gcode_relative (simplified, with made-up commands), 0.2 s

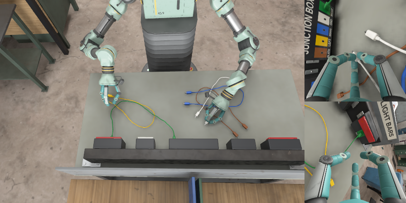R 596 -309 995, 77 -4 -63, 27 -88 39, 29, tips 0 -23 147, 19 11 147, -20 11 147. L 646 207 858, 61 -53 -59, -79 -46 -40, 7, tips 0 13 146, 5 -3 143, -11 -9 146. Base. Camera 1059 -5 1988, -42 -8 -90, -2 100 -7

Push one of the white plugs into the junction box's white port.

T1 G91 G1 X0.3 Y0.1 Z-0.2 A0.0 B0.0 C0.0 S29.2
T2 G91 G1 X1.7 Y-7.8 Z17.9 A0.0 B-0.3 C3.5 S0.0
T2 M100 (thumb) 0.0 3.0 2.0
T2 M100 (index) 4.1 -2.6 2.6
T2 M100 (middle) -3.9 -2.6 2.9
